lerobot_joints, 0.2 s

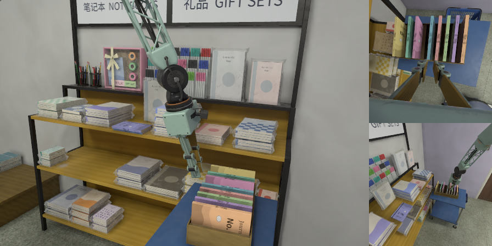R joints -2 44 110 4 10 -143, 862 36 197, 29 2 -96, -60 -78 -20, 21. Torso joints 153. Base. Camera 542 -753 590, 31 91 -26, 95 -31 4
{"j1.pos": -2.2, "j2.pos": 43.7, "j3.pos": 109.5, "j4.pos": 3.8, "j5.pos": 9.7, "j6.pos": -142.7, "grip.pos": 12, "t1.pos": 152.8, "forward.pos": 0.0, "left.pos": 0.0, "turn_left.pos": 0.0}

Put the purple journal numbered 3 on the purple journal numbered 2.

{"j1.pos": 1.5, "j2.pos": 46.3, "j3.pos": 100.6, "j4.pos": 0.1, "j5.pos": 23.3, "j6.pos": -143.9, "grip.pos": 12, "t1.pos": 152.7, "forward.pos": -0.1, "left.pos": -0.2, "turn_left.pos": 0.0}
